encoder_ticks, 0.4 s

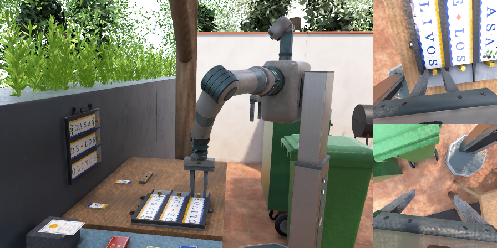R joints 91 88 -96 142 -94 87 -126, 345 -414 1037, 0 0 -100, 0 100 0, 128. L joints 43 95 -96 131 51 -50 -14, 240 496 827, 0 0 -100, 90 43 0, 40. Torso joints 801. Base. Camera -401 1556 1367, 55 -82 -18, -83 -56 1
3088,3050,957,3659,984,3037,611,128,2536,3132,952,3542,2633,1484,1887,40,801,0,0,2048

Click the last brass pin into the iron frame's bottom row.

3088,3051,957,3659,984,3037,610,128,2554,3172,993,3583,2690,1445,1854,40,801,0,0,2048
